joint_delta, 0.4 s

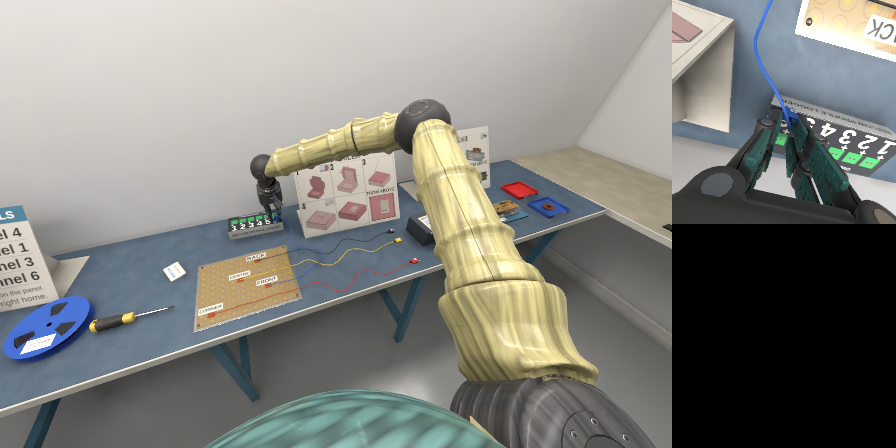R joints 107 28 56 84 96 59 -118, 909 -139 83, 24 -3 -97, 14 99 0, 17. Torso joints 673. Base. Head -25 41. Camera 126 -36 680, 68 -32 -66, -43 -90 0

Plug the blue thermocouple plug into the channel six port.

R510503498510488495511490
